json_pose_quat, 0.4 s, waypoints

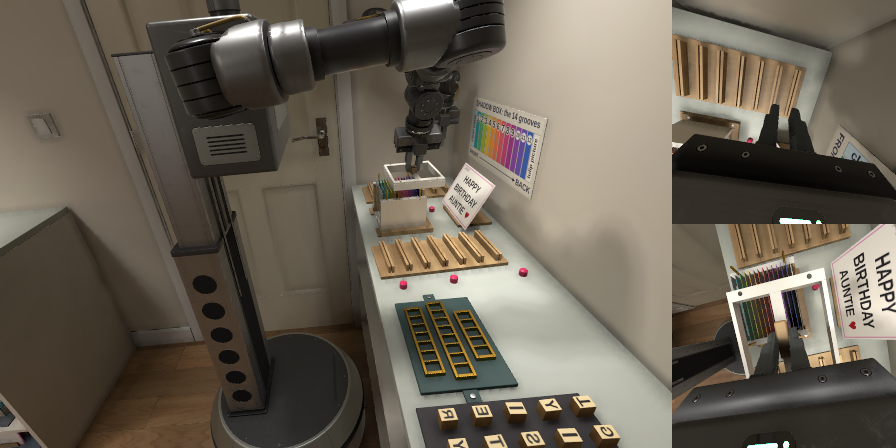R 465 75 202, 0 40 -92, 100 0 0, 15. L 626 357 182, 0 16 -99, 100 0 0, 15. Base. Camera 235 -813 515, 0 88 -47, 100 -5 -8
{"right": {"position": [0.465, 0.075, 0.202], "rotation": [0.143, -0.693, -0.691, -0.146], "gripper": 0.015}, "left": {"position": [0.626, 0.357, 0.182], "rotation": [0.055, -0.704, -0.706, -0.056], "gripper": 0.015}, "base": [0.000, 0.000, 0.000]}

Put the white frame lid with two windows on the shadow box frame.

{"right": {"position": [0.440, 0.140, 0.188], "rotation": [0.144, -0.693, -0.691, -0.147], "gripper": 0.000}}
